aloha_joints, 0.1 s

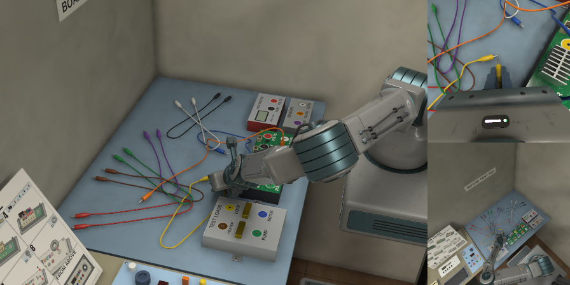R joints -68 78 -49 124 131 5 152, 494 19 16, 42 -56 -71, -80 -60 0, 11. Torso joints 608. Base. Camera 215 1172 1008, 21 -78 -58, -96 -26 1
[-1.193, 1.368, -0.847, 2.159, 2.288, 0.094, 2.645, 0.10, 0.608, 0.000, 0.000, 0.000]

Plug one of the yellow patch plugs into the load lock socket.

[-1.170, 1.295, -0.854, 2.183, 2.276, 0.090, 2.639, 0.00, 0.608, 0.000, 0.000, 0.000]
